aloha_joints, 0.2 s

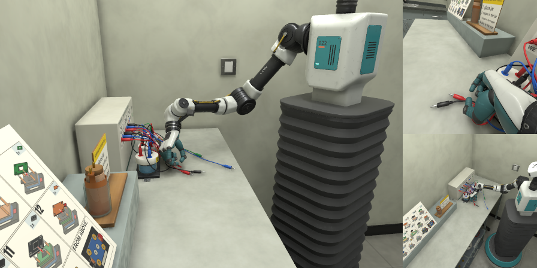R joints 15 31 81 69 -72 -18, 476 -310 33, -16 46 -87, 94 33 0, 5, tips 17 32 106, 18 62 108, 6 43 74, -10 40 66, -21 39 59. Torso joints 452. Base. Camera 1017 562 512, -56 -76 -33, -80 59 0
[0.256, 0.544, 1.407, 1.207, -1.261, -0.323, 0.05, 0.017, 0.032, 0.106, 0.018, 0.062, 0.108, 0.006, 0.043, 0.074, -0.010, 0.040, 0.066, -0.021, 0.039, 0.059, 0.452, 0.000, 0.000, 0.000]

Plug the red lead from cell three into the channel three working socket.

[0.203, 0.508, 1.458, 1.164, -1.209, -0.278, 0.06, 0.017, 0.032, 0.106, 0.018, 0.062, 0.108, 0.006, 0.044, 0.073, -0.010, 0.039, 0.066, -0.022, 0.040, 0.059, 0.452, 0.000, 0.000, 0.000]
